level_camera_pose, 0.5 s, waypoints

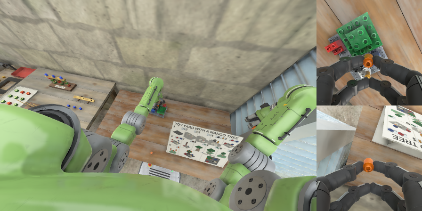R 526 559 230, 0 100 0, -99 0 -11, 9, tips 18 -13 145, 18 12 146, -18 6 143, -18 -4 143. L -15 761 487, 0 100 -1, -75 -1 -66, 9, tips 19 11 146, 18 -14 146, -18 -5 143, -18 5 143. Base. Camera 895, 0 85 53, 100 0 0
R632640307500600500401500489009t500500500i500500500m500500500r500500500 L496690372500600499425499434009t500500500i500500500m500500500r500500500 B500500500

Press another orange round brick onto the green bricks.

R632640307500600500401500489000t500527485i500464477m500471482r500528481 L501694377500600500422500437000t500476487i500536479m500524485r500476485
